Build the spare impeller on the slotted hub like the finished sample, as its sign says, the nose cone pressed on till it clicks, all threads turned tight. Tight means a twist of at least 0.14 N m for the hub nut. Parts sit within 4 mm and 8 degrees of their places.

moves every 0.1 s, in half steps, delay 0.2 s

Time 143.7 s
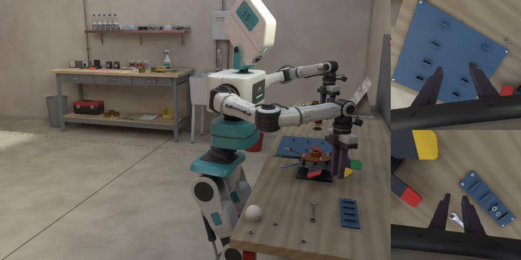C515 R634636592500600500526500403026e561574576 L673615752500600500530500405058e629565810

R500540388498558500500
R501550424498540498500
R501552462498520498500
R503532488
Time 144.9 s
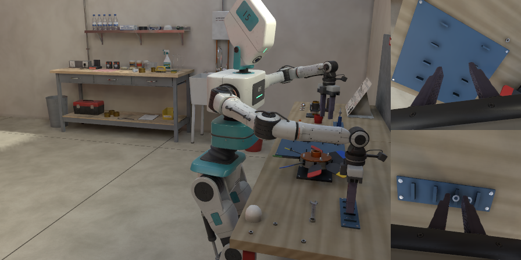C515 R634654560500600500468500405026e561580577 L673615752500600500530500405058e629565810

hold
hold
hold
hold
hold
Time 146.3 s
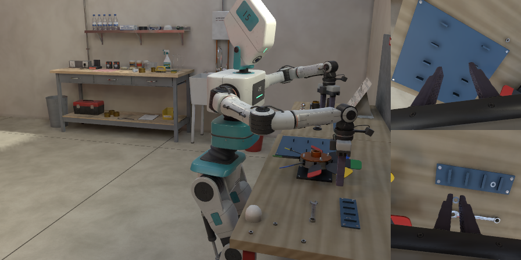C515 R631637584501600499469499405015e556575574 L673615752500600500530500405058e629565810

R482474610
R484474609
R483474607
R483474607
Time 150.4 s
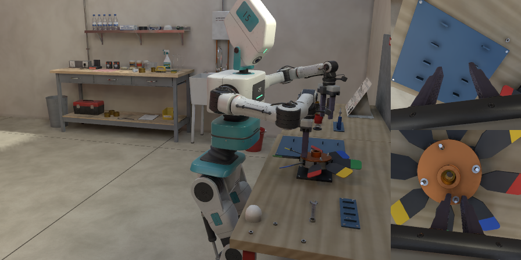C515 R620636658500600500469500405022e583575593 L673615752500600500530500405058e629565810

R500470498500498500500
R501444486500494500504
R506454445500478500500
R511478403500460500500
R514500383500450500500
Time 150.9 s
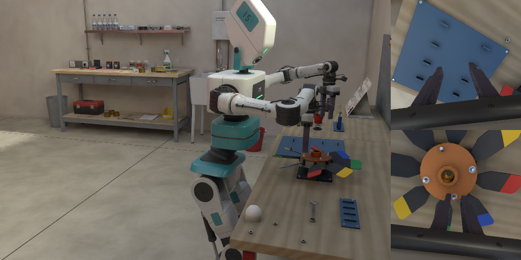C515 R620629656500600500473500404022e582572592 L673615752500600500530500405058e629565810

R514512379500448500500
R512516381500448500500
R514516381498448500500
R514518381498446500500
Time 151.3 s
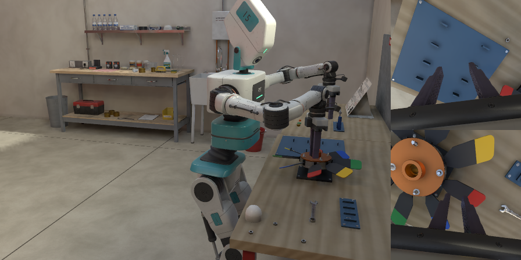C515 R623629630500600501509501400026e569572581 L673615752500600500530500405058e629565810

R514518379500446500500
R514518379500448498500e461496481
R514516379498448498500
R514516381498448498500
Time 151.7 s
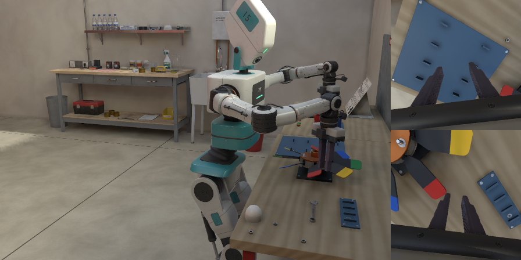C515 R626633604500600501547501412026e558574574 L673615752500600500530500405058e629565810

R512518381498446500500
R514520381498446500500
R514524383500448498500
R515540391500452498500
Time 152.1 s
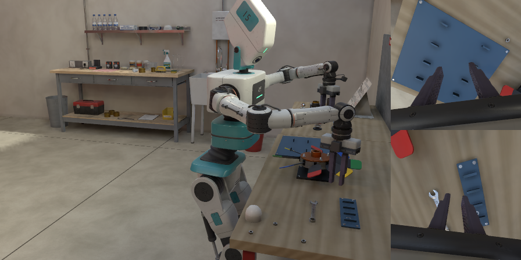C515 R628636577500600500578500437026e553573572 L673615752500600500530500405058e629565810

R513556405498458498500
R508564441496472500500
R504560476498488500500
R504536496498496498500
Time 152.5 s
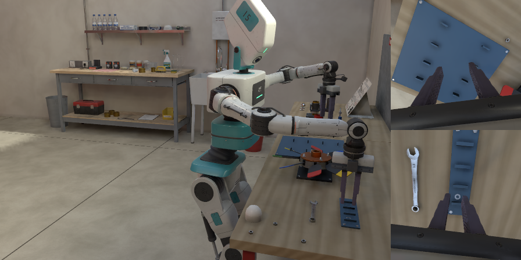C515 R630646554500600501594500465026e557576574 L673615752500600500530500405058e629565810

R502512500
hold
hold
R500516502
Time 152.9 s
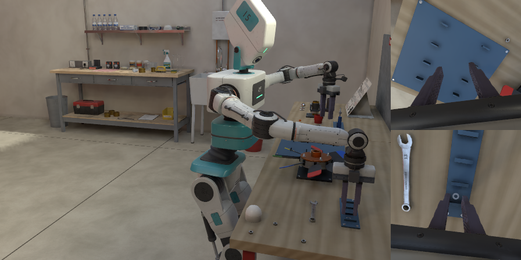C515 R631653553500600500595500468026e559579575 L673615752500600500530500405058e629565810

R500528504
R500520504
hold
R502500500
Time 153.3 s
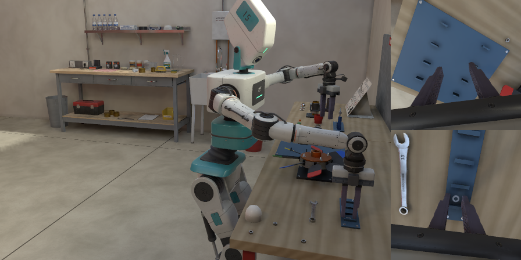C515 R631656553500600500595500468026e559580576 L673615752500600500530500405058e629565810

hold
hold
hold
R500504500
R500508500
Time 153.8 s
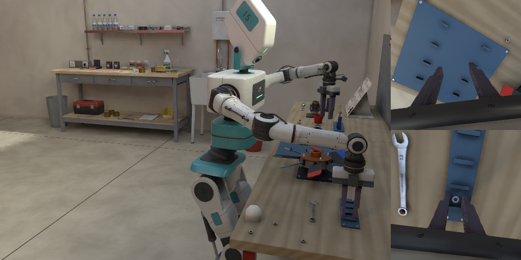C515 R631657553500600500595500468026e559581576 L673615752500600500530500405058e629565810

R500512500
hold
R500500500
hold
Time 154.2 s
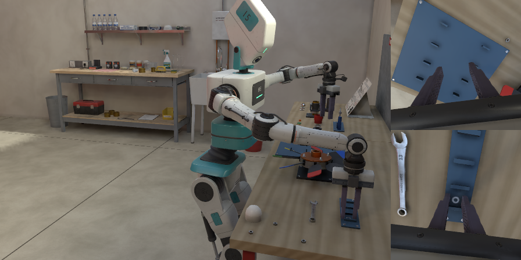C515 R631657553500600500595499468026e559581576 L673614752500600500530500405058e629565810

hold
hold
hold
hold
R500500500500500500474
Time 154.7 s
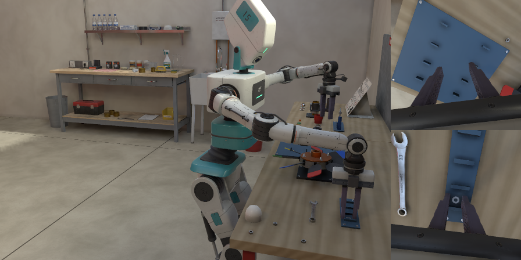C515 R631657553500600500595500468026e559581576 L673615752500600500530500405058e629565810

hold
hold
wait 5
R500470504
R503438512
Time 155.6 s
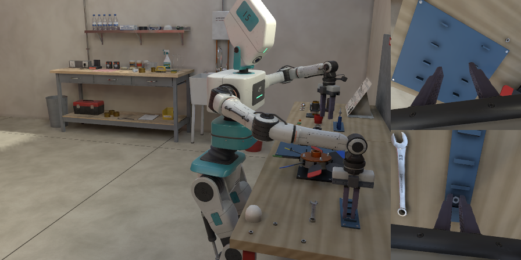C515 R631657553500600500595500468015e559581576 L673615752500600500530500405058e629565810

R505424540
R509430570
R512446591
R513462601
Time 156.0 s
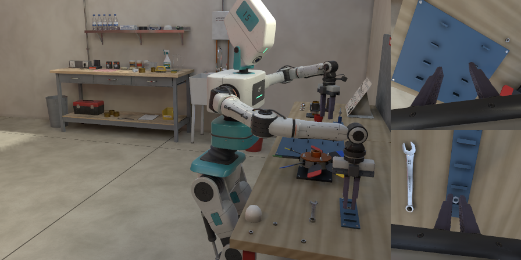C515 R631646557501600500595499468015e558577574 L673615752500600500530500405058e629565810

R515472605
R517476607
R515476607
R515476607
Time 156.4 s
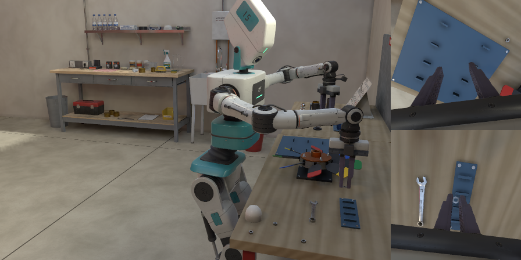C515 R635637579501600499595499468015e559574575 L673615752500600500530500405058e629565810

R515476607
R515476607
R515476607
R515476605
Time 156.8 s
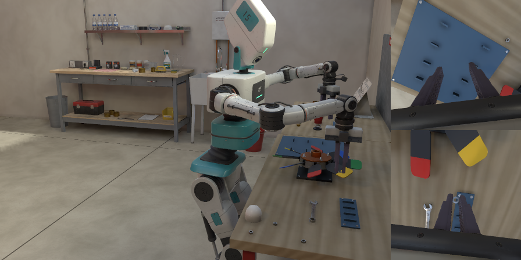C515 R638632602501600499595499468015e567572579 L673615752500600500530500405058e629565810

R517476605
R517476607
R515476607
R515476607
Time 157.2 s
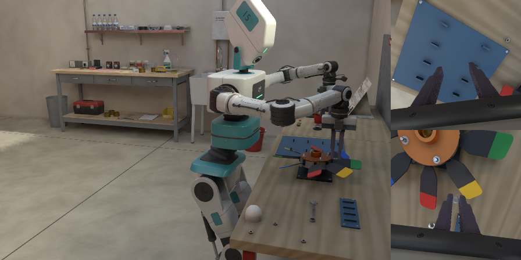C515 R642626626501600499595499468015e578570588 L673615752500600500530500405058e629565810

R515480607
R515492601
R511514573
R507532540
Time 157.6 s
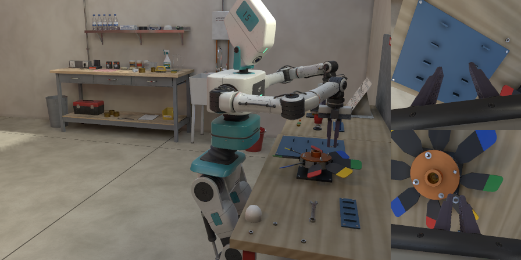C515 R645621650500600500595500468015e589567602 L673615752500600500530500405058e629565810

R503526516502500500500
R500510504
hold
hold
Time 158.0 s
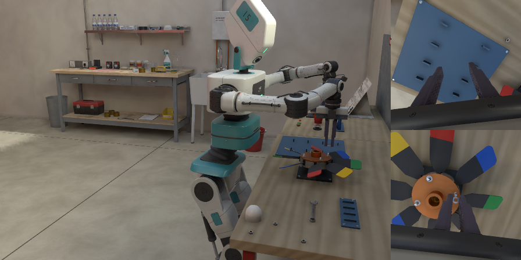C515 R647625661500600500595500468015e594569609 L673615752500600500530500405058e629565810

R500516498
R498530498
R498532498
R500528498
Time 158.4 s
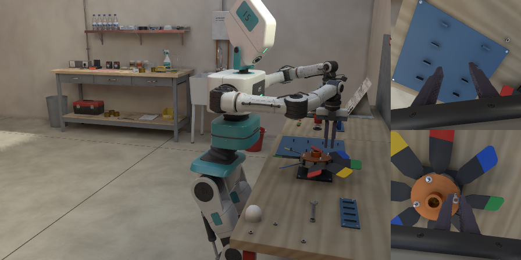C515 R647628661500600500595500468015e594570609 L673615752500600500530500405058e629565810

R500516500
hold
hold
R500502500
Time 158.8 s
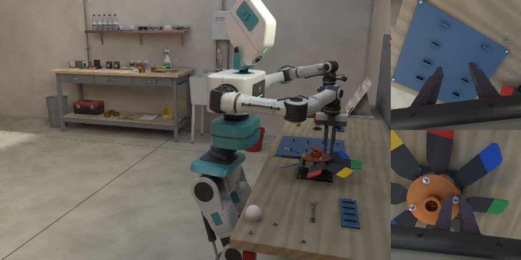C515 R647633660500600500595500468015e593573608 L673615752500600500530500405058e629565810

R500506500
R500510500
R500510500
R500512500
R500512500
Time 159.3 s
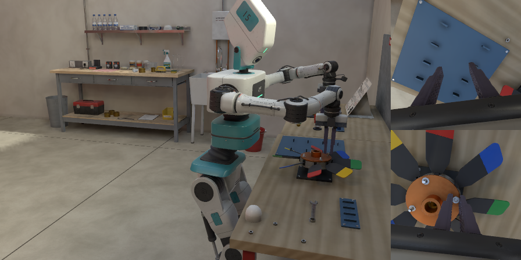C515 R647634661500600500595500468015e593573608 L673615752500600500530500405058e629565810

R502510500
hold
hold
R500500500500500500510
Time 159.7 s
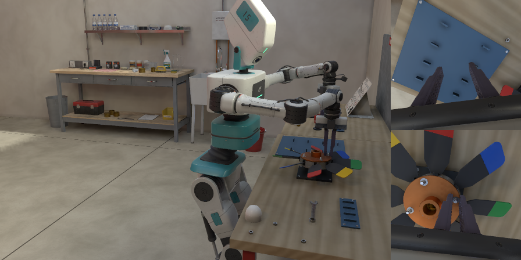C515 R647636661500600500595500468015e593574608 L673615752500600500530500405058e629565810

R500500500500500500508
hold
hold
hold
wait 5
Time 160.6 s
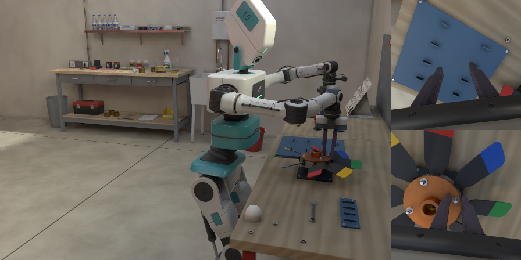C515 R647636661500600500595500468023e593575608 L673615752500600500530500405058e629565810

R498470498 L509512479500508500468
R493442490 L519528457500518500500
R475440458 L531542432500526500500
R453454423 L538552415500532500500
R441470402 L542558407500536500500
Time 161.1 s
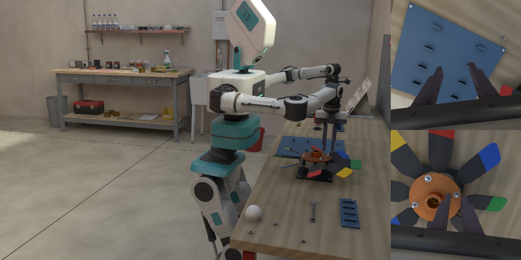C515 R646628659500600500595500468023e593571607 L676619746500600500522500402057e632565807

R437482396 L542558405500538498500
R435486398 L544560405500538498500
R433488396 L544564407500538498500
R435488396 L540570413498534498500
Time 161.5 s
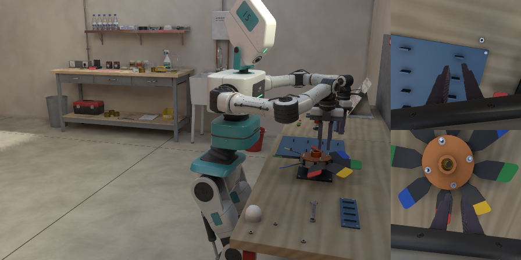C515 R633622638501600500595499468023e580569590 L685631726499600501494501400026e644568791

R435488396 L535574423498530498500
R435488398 L523572452500520498500
R435488398 L511562479
R435488398e404494469 L504536494498502498500
